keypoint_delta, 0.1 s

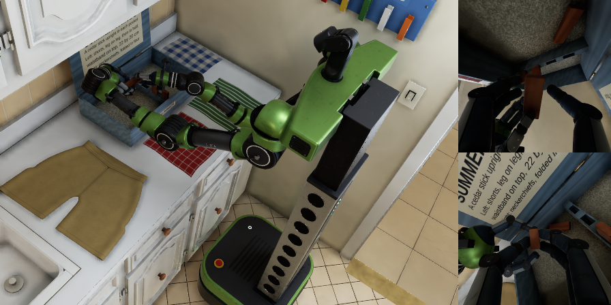R -151 1355 1459, -77 47 42, 63 63 45, 9, tips 0 -13 144, 12 13 146, -12 13 146. L -195 1386 1453, 59 69 43, -42 -19 89, 39, tips 0 28 145, 12 -28 147, -12 -28 146. Base. Camera 1539, 12 77 63, 99 -15 0

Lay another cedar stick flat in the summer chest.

R500500500506506504495495496t500512494i500490495m500489496 L500500500498499504502501496t500502500i500498500m500498500
